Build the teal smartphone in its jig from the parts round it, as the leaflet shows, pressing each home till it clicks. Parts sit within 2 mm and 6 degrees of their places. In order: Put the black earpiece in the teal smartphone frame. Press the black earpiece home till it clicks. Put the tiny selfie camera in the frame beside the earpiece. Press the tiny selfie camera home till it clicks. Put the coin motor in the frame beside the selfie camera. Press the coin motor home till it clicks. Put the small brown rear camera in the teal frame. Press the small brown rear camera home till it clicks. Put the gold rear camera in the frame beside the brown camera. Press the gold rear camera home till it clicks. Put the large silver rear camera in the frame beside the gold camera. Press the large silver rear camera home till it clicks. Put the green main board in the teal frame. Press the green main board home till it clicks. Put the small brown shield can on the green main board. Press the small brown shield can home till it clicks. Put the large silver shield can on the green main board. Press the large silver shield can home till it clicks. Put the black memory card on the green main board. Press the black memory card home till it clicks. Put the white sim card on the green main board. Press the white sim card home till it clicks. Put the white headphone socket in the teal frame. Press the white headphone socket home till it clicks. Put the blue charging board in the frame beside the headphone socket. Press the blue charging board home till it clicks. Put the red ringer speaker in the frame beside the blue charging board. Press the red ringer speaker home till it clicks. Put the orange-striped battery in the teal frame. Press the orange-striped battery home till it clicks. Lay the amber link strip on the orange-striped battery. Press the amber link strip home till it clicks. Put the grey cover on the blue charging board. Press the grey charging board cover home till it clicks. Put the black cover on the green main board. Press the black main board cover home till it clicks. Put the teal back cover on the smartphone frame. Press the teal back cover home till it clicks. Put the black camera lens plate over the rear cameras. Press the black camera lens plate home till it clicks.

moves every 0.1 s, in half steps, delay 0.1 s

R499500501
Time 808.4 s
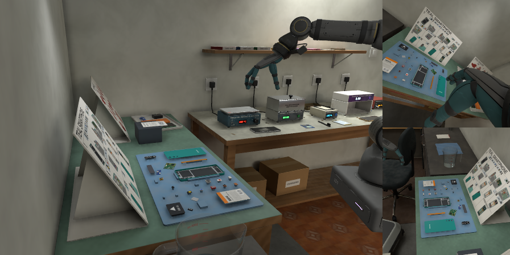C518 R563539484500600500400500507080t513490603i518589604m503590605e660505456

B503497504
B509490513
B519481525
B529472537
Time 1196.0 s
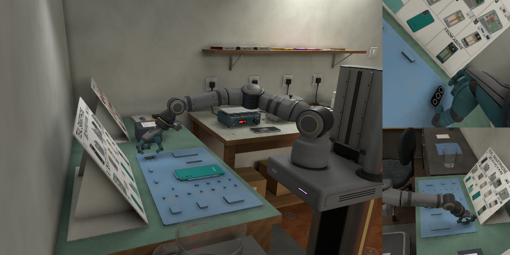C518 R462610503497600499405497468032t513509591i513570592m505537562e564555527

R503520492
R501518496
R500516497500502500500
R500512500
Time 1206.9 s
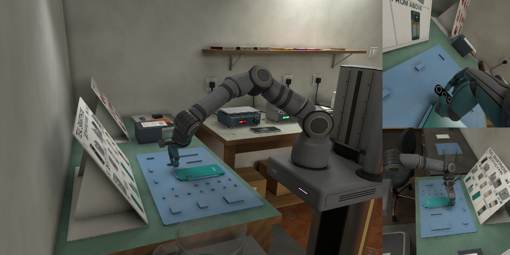C518 R488608473500600501470499595007t515525591i515551592m505537557e558535491

R556514435499500499500
R545516449
R534516463
R520510480
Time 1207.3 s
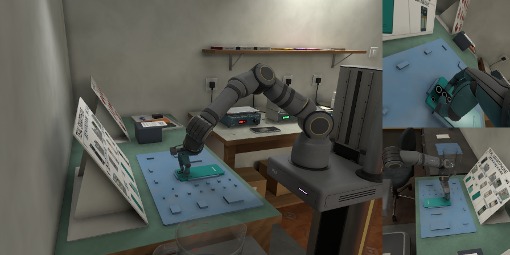C518 R497610462500600501469499595007t515525591i515551592m505537557e560533488

R508506492499500499500
R503502497
hold
hold
R500502500
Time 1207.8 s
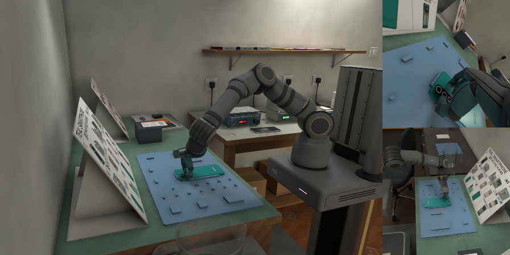C518 R499611460500600500469500595007t515525591i515551592m505537557e560533487

R500506500
R500508500
R501508501
hold
hold
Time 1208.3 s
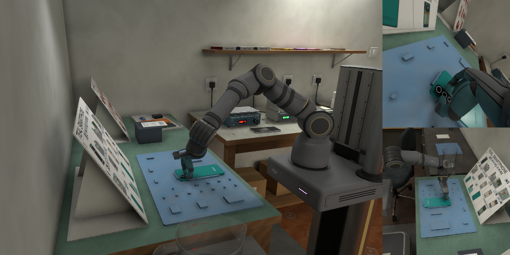C518 R499612460500600500469500595007t515525591i515551592m505537557e560533487

R499500501
Rt499504498m500500499
hold
R500500500
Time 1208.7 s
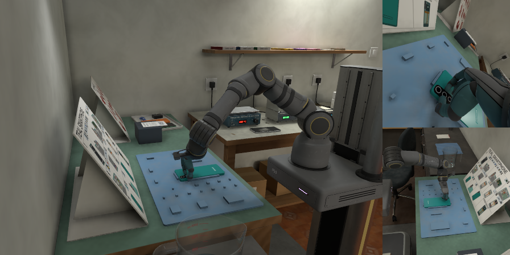C518 R499612460500600500469500595006t515525590i515551592m505537557e560533487

Rt500502499i500498499
Rt501500500i500499500m500500501
Rt501499500i500501500
Rt500498500i500502500
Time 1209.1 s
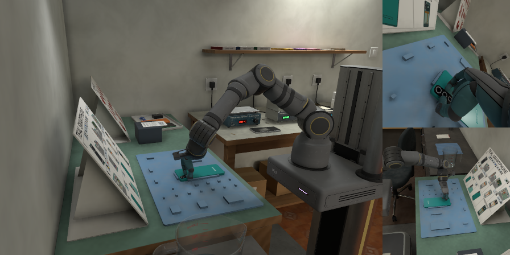C518 R499612460500600500469500595006t514525590i515552592m505537556e560533487

Rt500497501i500503500
Rt500498500
Ri500503500m500500502
Rm500500504
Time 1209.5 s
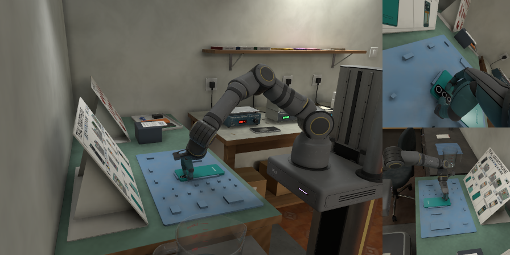C518 R499612460500600500469500595011t514522591i515554592m505537557e560533487

R499494501m500500504
R499482501m500500503
R499476507504500501500m500500502
R500478517513498504500
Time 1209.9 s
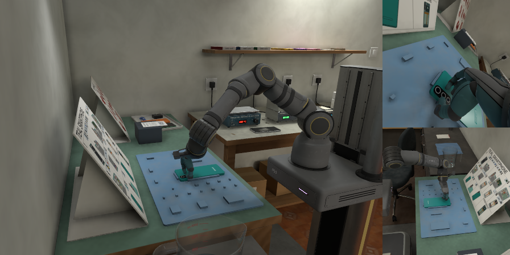C518 R499611460500600500469500595011t515522590i515556592m505537561e560533487

R501486524517496506500
R500492525517496506500
R500496520513498504500
hold
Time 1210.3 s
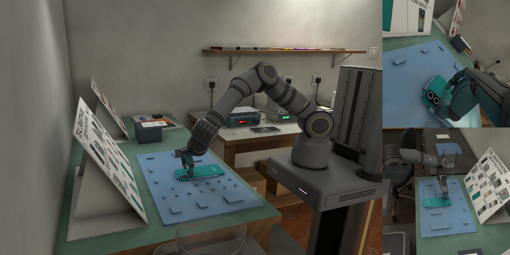C518 R499609464497600508468491594011t515522590i515556592m505537562e561531486

R500500506504500501500
hold
hold
hold
R493504499
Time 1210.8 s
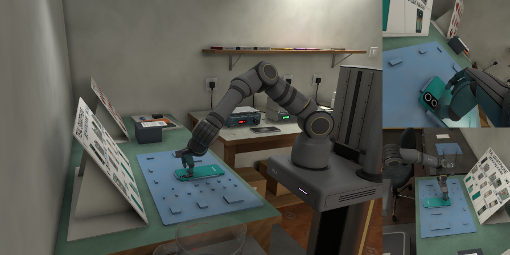C518 R499609465497599511468489594011t515522590i515556592m505537562e561531486

R489510497
R489514497
R493514499
R497516500
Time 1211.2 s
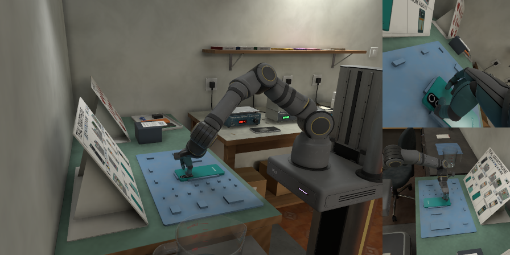C518 R497610465497599511468489594011t515522590i515556592m505537562e560532485

R500518500
R500520500e493510504
R501518501e493510504
R500520503t500500501e493510504
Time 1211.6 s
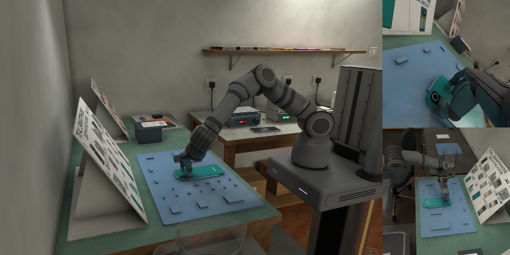C518 R497612464496599511468489594010t515523589i515556592m505537562e559533485

R500520503t500499502e493510501
R500520503
R499518504t499498504
Rt499497505
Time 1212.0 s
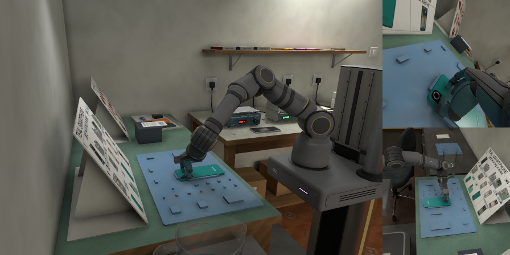C518 R497613464496599510468489594009t515525587i515556592m505537562e559534485

Rt499496506
hold
Rt500495506
Rt500495506
Rt500494507
hold
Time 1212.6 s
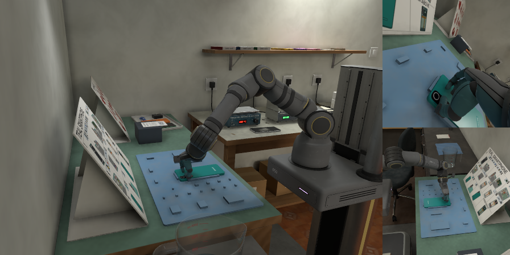C518 R497613464496599510468489594009t514525589i515556592m505537562e559534485

Rt500493507
R500516506
R500506506
R501498504t500492506
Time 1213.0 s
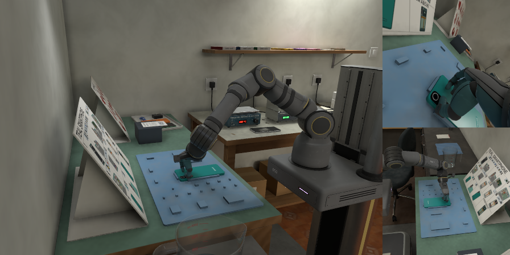C518 R497612464496599510468490594010t514524590i515556592m505537562e559534486

R500494503
R503488503
R508482503t499494502
R511482503
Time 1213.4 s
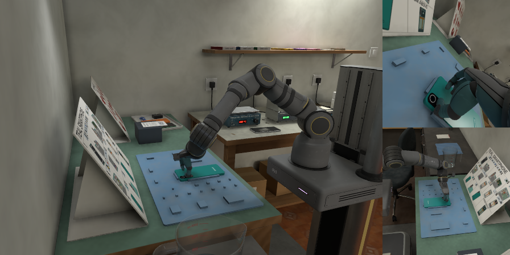C518 R497611465497599510468489594014t515520595i515556592m505537562e560533486

R508486503t500501498
Rt500505496
hold
Rt500504497
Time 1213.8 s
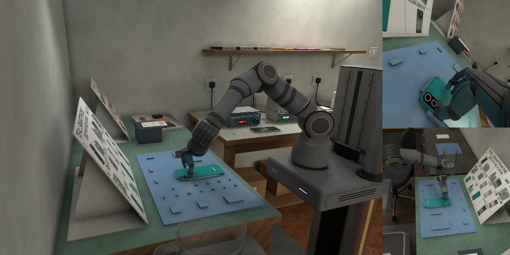C518 R498609465496599511468489594014t514520593i515556592m505537562e561531486

hold
Rt500497499i499504500
R500496500t499491500i498509499
R500490500497500500500t498487501i498514501
R499484501489500497500t499483508i499517508
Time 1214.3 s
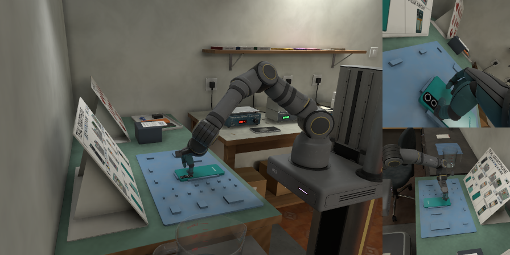C518 R498609465497599511468489594016t514519591i514560592m505537562e561531486

R501480504479498493500t499484511i499517513
R511472508479486493500t501482511i500517510
R525460511486472494500t502486506i501512504
R544442515494452497500t501491502i501506500e578430544
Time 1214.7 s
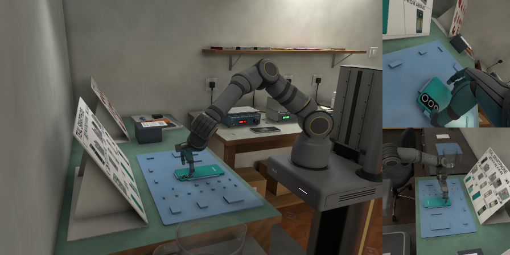C518 R499606465499600503466497594047t513500602i512583604m505537562e563528489

R558428521499436499500t499495500
R568418525500426500500
R571418525500424500500
R559434520501438499500
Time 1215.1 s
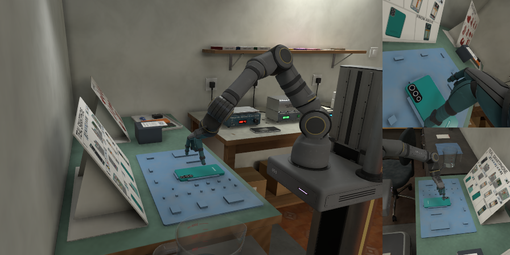C518 R507595468499600499439500579060t513490603i513589604m505537562e579515496

R542458514501456499500
R521480507501476499500
hold
hold
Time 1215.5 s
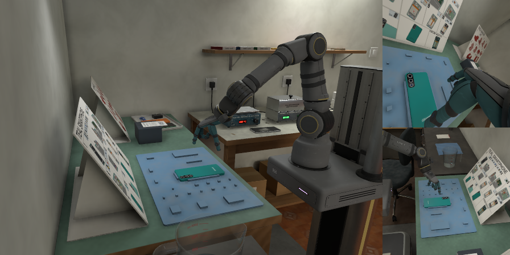C518 R515587470500600500419500558060t513489603i513589604m505537562e601506489

hold
hold
hold
hold
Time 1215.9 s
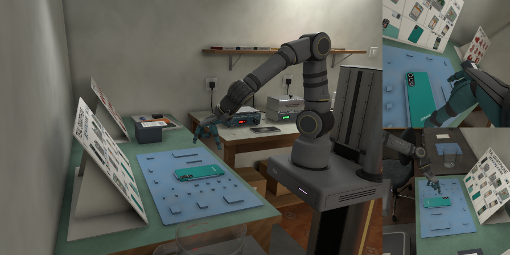C518 R515586470500600500418500557060t513489603i513589604m505537562e603506488

hold
R499500501
hold
hold
